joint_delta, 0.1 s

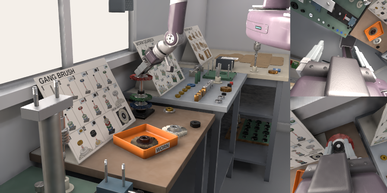R joints 27 56 37 81 0 -39 0, 515 -421 200, 63 -32 -71, -46 -89 0, 37. L joints 18 29 0 96 0 55 -18, 467 318 489, 0 0 -100, 0 -100 0, 94. Torso joints 895. Base. Camera 357 935 497, 10 -95 -29, -99 -11 1

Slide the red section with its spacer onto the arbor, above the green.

R499560497453501491499490 B500500500
